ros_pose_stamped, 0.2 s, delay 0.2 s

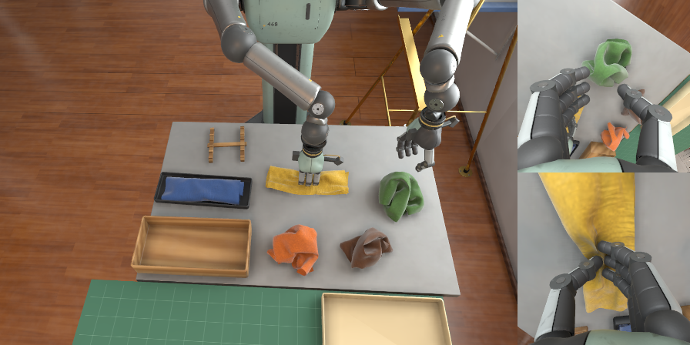R 603 75 800, 6 -1 -100, 100 -6 6, 0, tips 0 -11 145, 23 1 146, 0 7 148, -23 3 146. L 624 365 956, 9 1 -100, 93 34 9, 39, tips 0 29 145, 23 -28 147, 0 -28 146, -23 -28 147. Base. Camera 1269 -16 1870, -54 -6 -84, -5 100 -4
right_pose: {position: {x: 0.6027, y: 0.0752, z: 0.7997}, orientation: {x: 0.728, y: 0.685, z: 0.018, w: 0.025}}
right_gripper: {position: 0.0003}
right_thumb: {thumb_x: 0.0000, thumb_y: -0.0105, thumb_z: 0.1451}
right_index: {index_x: 0.0230, index_y: 0.0012, index_z: 0.1464}
right_middle: {middle_x: 0.0000, middle_y: 0.0075, middle_z: 0.1477}
right_ring: {ring_x: -0.0230, ring_y: 0.0029, ring_z: 0.1463}
left_pose: {position: {x: 0.6242, y: 0.3652, z: 0.9556}, orientation: {x: 0.572, y: 0.819, z: 0.030, w: 0.035}}
left_gripper: {position: 0.0390}
left_thumb: {thumb_x: 0.0000, thumb_y: 0.0292, thumb_z: 0.1452}
left_index: {index_x: 0.0230, index_y: -0.0278, index_z: 0.1469}
left_middle: {middle_x: 0.0000, middle_y: -0.0276, middle_z: 0.1465}
left_ring: {ring_x: -0.0230, ring_y: -0.0278, ring_z: 0.1469}
base: {forward: 0.0000, left: 0.0000, turn_left: 0.000}

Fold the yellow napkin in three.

right_pose: {position: {x: 0.6029, y: 0.0746, z: 0.7964}, orientation: {x: 0.728, y: 0.685, z: 0.018, w: 0.026}}
right_gripper: {position: 0.0001}
right_thumb: {thumb_x: 0.0000, thumb_y: 0.0065, thumb_z: 0.1371}
right_index: {index_x: 0.0230, index_y: -0.0078, index_z: 0.1424}
right_middle: {middle_x: 0.0000, middle_y: -0.0045, middle_z: 0.1427}
right_ring: {ring_x: -0.0230, ring_y: -0.0050, ring_z: 0.1423}
left_pose: {position: {x: 0.6246, y: 0.3653, z: 0.9555}, orientation: {x: 0.572, y: 0.819, z: 0.030, w: 0.034}}
left_gripper: {position: 0.0388}
left_thumb: {thumb_x: 0.0000, thumb_y: 0.0293, thumb_z: 0.1452}
left_index: {index_x: 0.0230, index_y: -0.0279, index_z: 0.1468}
left_middle: {middle_x: 0.0000, middle_y: -0.0277, middle_z: 0.1464}
left_ring: {ring_x: -0.0230, ring_y: -0.0280, ring_z: 0.1468}
